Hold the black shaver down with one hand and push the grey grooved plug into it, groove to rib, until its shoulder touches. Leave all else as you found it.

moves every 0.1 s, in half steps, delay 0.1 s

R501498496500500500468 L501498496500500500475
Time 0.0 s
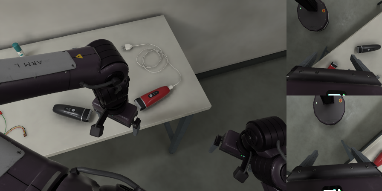C561 R569667290500600500411500545110e593644209 L485659314500600500411500546110e431556277

R503496503501500498500 L499498498500502500500
R507494512504498495500 L496496501500504500500
R511488528506496487500 L488492505500508500500
R518484547507494481500 L483488508500514500500
R526476565511492474500 L476486512502518501500
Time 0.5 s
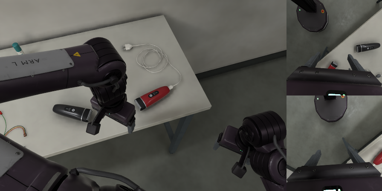C561 R571665297509600503410507543078e596642216 L482657316500600500414500551085e431553276

R528470580515490467500 L471484517502522499500
R530462595521488462500 L466480520501526498500
R527458605525488461500 L461478520501530498500
R521454614531486461500 L461478522501532498500
R510450615537482463500 L459478522500532500500
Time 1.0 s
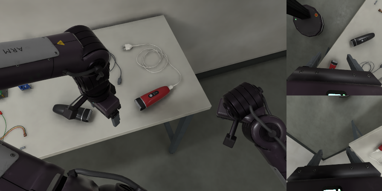C561 R578655325541587526412531537078e607629239 L473653322502600500430501572085e432544272

R493450610543478470500 L459478522500532500500
R475452599548474478500 L459478522502532499500
R452458578549468488500 L459478522502532499500
R431464556546462498500 L459476522500532500500
R413474530540456507500 L459476520500532500500
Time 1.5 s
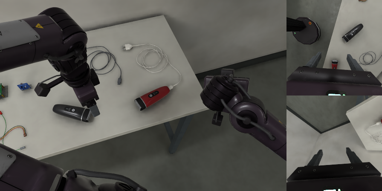C561 R571644348545562565411534530078e613615251 L462648328503600500453501588085e433539270

R401482506532452513500 L459478522501532498500
R392490487526448518500 L459478522501532498500
R385494473521446520500 L459478522500532500500
R383498460515444521500 L459478522500532500500
R381502449511444520500e511498497 L461478522500532500500
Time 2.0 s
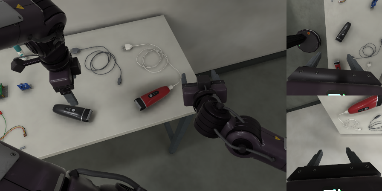C561 R540641347496543590402515488078e620609252 L449642336504600498485502599085e436534271

R385504442509446519500e507498498 L461478520501530498500
R387504436505446518500e501504496 L461478520501530498500
R397506437502450515500e495508496 L464480517500528500500
R409506438503454513500e492508500 L469482514500524500500
R422506443501462513500e489506501 L473484513500520500500
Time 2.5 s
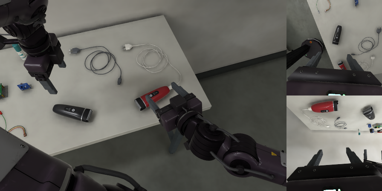C561 R514643333453536581414504448078e621609252 L440637341504600497510502599085e439532274

R437504452499468510500 L478486511500516500500
R456502465500476506500 L486490506500512500500
R473502478499486504500 L491494502500508500500
R485500486499492502500 L496496499
L499496498502502501500
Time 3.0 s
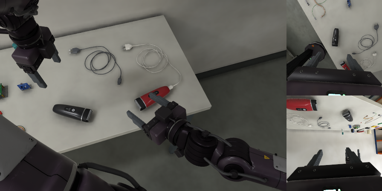C561 R501644324434533568428499431078e619610252 L435635344504600496522503597085e442531277

hold
hold
hold
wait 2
R502496494 L502496492
hold
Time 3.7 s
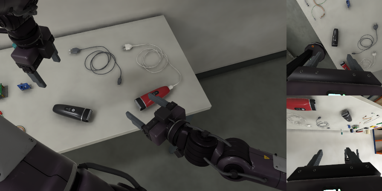C561 R500644324433533567429499430078e619610252 L435635345504600497523502597085e442531277

hold
hold
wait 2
R501504496 L501502496
R501512496e495514503 L501512496e506514510
R501524496e497526503 L501524496e508528508
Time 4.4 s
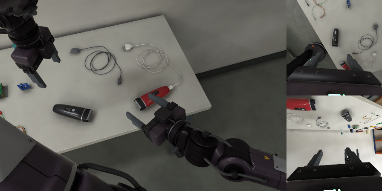C561 R500645324433533567429499430078e619611252 L435635344504600497523502597085e442532276

R501534498e497536503 L501532496e504540507
R501540498e496540501 L503538497e500544506
R501548496e494544500 L501548496e499550510
R501546496e494544500 L501548496e499550510
R501542496e496542501 L501540496e502546509
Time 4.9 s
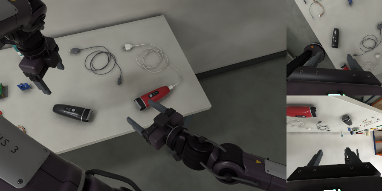C561 R500655324433533567429499430078e619620252 L435645344504600497523502597085e442540277

R501536496e496540501 L501536496e502544507
R501538496e496540501 L501538496e502544507
R501540496e496542501 L501540496e500546508
R501538498e496540501 L501536496e502544507
R501538498e495540503 L501538496e502544507
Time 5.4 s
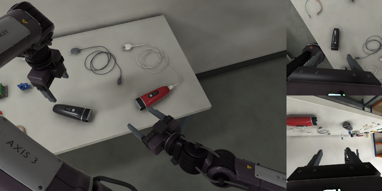C561 R500668323433533567429499430078e619634252 L435658344504600497523502597085e442554277

R501536498e497540503 L501536496e502544507
R501538496e498542501 L501538496e502546507
R501540496e498542501 L501538496e500546506
R503542497e496542501 L501540496e500546506
R501540498e496540501 L501538496e502544507
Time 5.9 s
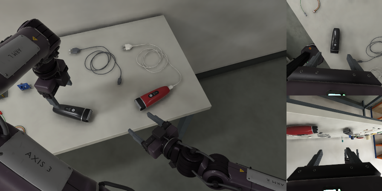C561 R500678324433533567429499430078e619643252 L435668344504600497523502597085e442563277

R501536498e496540501 L501536496e502544507
R501538496e498540501 L501538496e502546507
R501540496e498542501 L501540496e500548506
R501540498e496542501 L501540496e502546507
R501540498e496542501 L501540496e502546507
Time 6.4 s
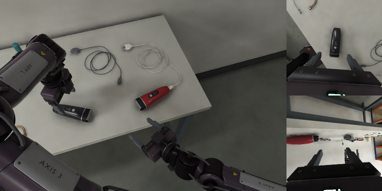C561 R500689324433533567429499430078e619654252 L435680344504600497523502597085e442575277

R501536496e498540501 L501536496e502544507
R501528496e499536504 L501528496e503540505
R501518498e499526504 L501516498e505528505
Le503514505
hold
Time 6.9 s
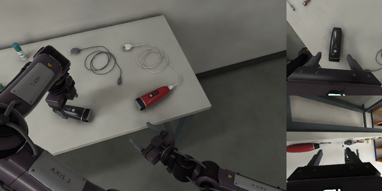C561 R500699324434533567429499430078e619664252 L435689344504600497523502597085e442585276

L501500496
hold
hold
L501512496500500500495
L503528497
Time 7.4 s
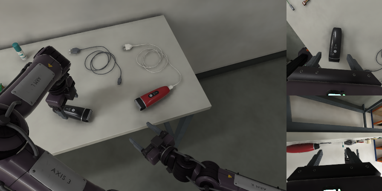C561 R500698324433533567429499430078e619664252 L435689344504600497523502597085e442585277

L502542499
L501550498
L501552498
L501548496
L503534497
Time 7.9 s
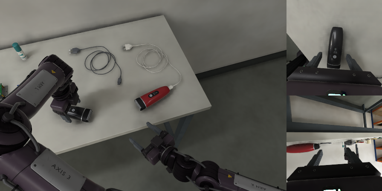C561 R500699324434533567429499430078e619664252 L435701344504600496523503597080e440591280

L501520496
L501508498
hold
L501498496
L501498496500500500460
L501498496500500500460
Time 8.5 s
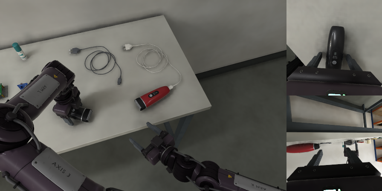C561 R500699324433533567429499430078e619664252 L435706344504600497523502597080e439595281

L501498496500500500460
hold
L501498496500500500460
L501498496500500500460
L501498496500500500490
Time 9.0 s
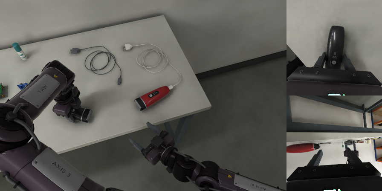C561 R500699324433533567429499430078e619664252 L435707344504600496523503597053e439595282

L501498496500500500490
L501498496500500500490
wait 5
L507480496500502500500
L520466495500506500500
R503498497 L553466496502520501500
L586476495502532501500
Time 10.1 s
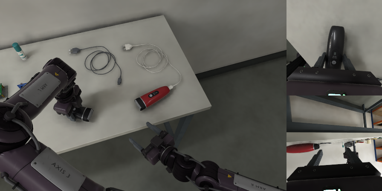C561 R500699324433533567429499430078e619664252 L441702344504600496530502595053e440591280

L604488493500538500500
L610496493500540500500e530488527
L608498492500540500500e535488532
L608498492500538500500e536492535
L599504494501536498500e537496537
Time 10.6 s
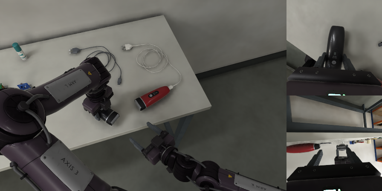C561 R500699324433533567429499430078e619664252 L470701343501600495562503578053e448587287

L583514494501530498500
L551522495501518498500
L522524496500508500500
L505514497
L501502498
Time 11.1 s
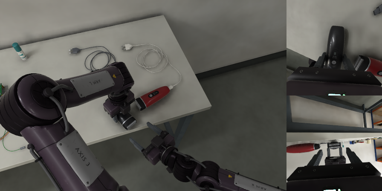C561 R500699324434533567429499430078e619664252 L482707343501600494574503567053e454589293

hold
hold
R492502506
R483506516
R473510524
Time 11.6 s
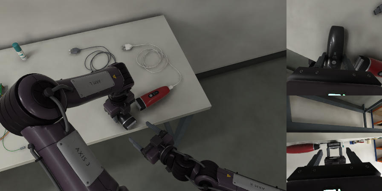C561 R498699326433533567429499430078e616664253 L482707343501600495574503567053e454589293

R469514531
R466514532
R469512529
R478510521
R486506513
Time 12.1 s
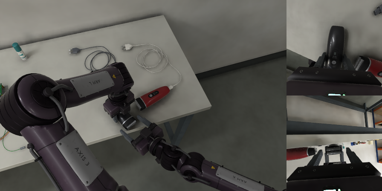C561 R490703334433533567429499430078e606666255 L482707343501600495574503567053e454589293

R495502505
hold
hold
R501498496500502500460 L501498498500500500518
R501498496500502500460
R501498498500500500460
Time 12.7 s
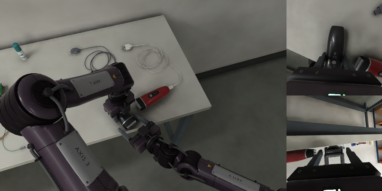C561 R489704335434533568428499430078e603666255 L482707343501600495574503567053e454589293

R502498499500500500460
R501498496500500500460e498494506
R501498496500500500490 L501498496
R501498498502498501490
R501498498500500500490
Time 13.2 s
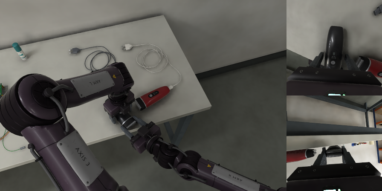C561 R489704335434533568428499431054e603665256 L482707343501600495574503567071e454589293

R501496498500500500500
hold
hold
hold
hold
L501478498
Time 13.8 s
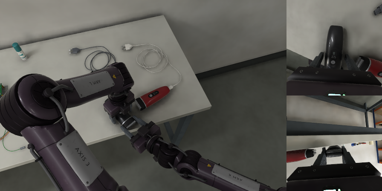C561 R489704335434533567429499430054e603665256 L482707343501600495574503567071e454589293

L499458502502504501460
L498438524504516501500
L494430552505530504500
L493444579507546504500
L492464597509556505500e550502537
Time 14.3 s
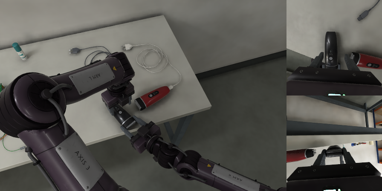C561 R489704335434533567428499430054e603665256 L481693351499600498584502554055e460582292

L489480607512560503500e537526545
L487488606512562501500e539530546
R499498496 L488494603512560501500
L492500591512552501500
L497514557508534500500
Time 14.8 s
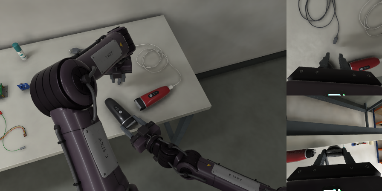C561 R489704335434533567428499430054e603665255 L478690381499600508600501501031e472588303

L498524524504516499500
L498516506502506499500
hold
L501498496
hold
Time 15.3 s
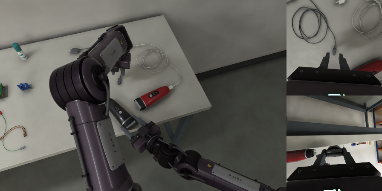C561 R489704335434533567428499430054e603665255 L477694387500599511599501489031e473591306

L501500496502500501497
L501510498
L500520500
L500532500
L501538498
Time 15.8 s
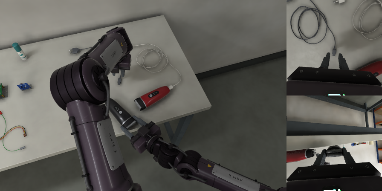C561 R489704335434533567428499430054e603665255 L478696387500599511599501489028e473593306

L501540498
L501536498
L501528496
L501516496
hold
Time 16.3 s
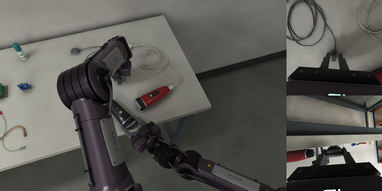C561 R489704335434533567428499430054e603665255 L478707387500599511599501489028e473599309

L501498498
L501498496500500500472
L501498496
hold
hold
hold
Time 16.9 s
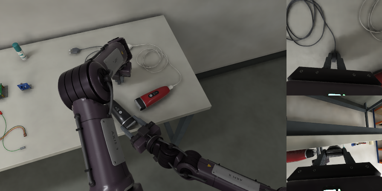C561 R489704335434533567428499430054e603665255 L478708387500599511599501489015e473599310

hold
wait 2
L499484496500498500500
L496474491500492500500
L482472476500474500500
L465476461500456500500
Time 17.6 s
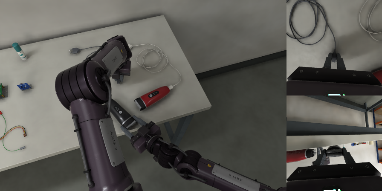C561 R489704335434533567429499430054e603665255 L476704385499599511600501498016e471596308

L455484452500444500500
L452494447500440500500
L452498447500438500500
L456498450500442500500
L464500451498450501500
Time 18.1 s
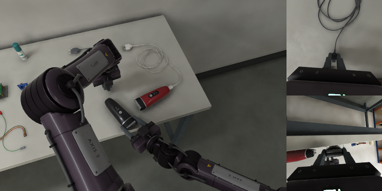C561 R489704335434533567428499430054e603665255 L463703372494599510586500551015e457594299

L475502456498458501500
L490502468500474500500
L504502478
L506500487500498500500
hold
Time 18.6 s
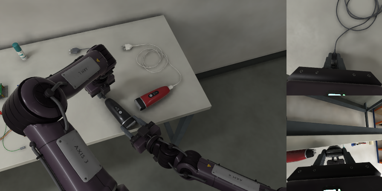C561 R489704335434533567428499430054e603665255 L461704365492599507573501568015e452595296

hold
L505496495
L508496492
L508496492
L507498489
L507498489
